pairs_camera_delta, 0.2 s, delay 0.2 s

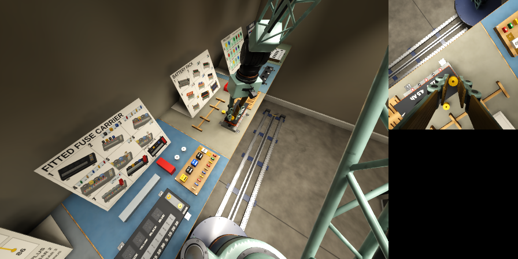R 222 -79 747, 0 60 80, -98 16 -13, 24. Base. Camera 1513, 0 -60 -80

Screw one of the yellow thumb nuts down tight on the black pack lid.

position x=+0 y=+0 z=-1 rotation rx=+0.5 ry=-12.1 rz=-16.2 grip=+10 | base forward=+0 left=+0 turn_left=+0.0
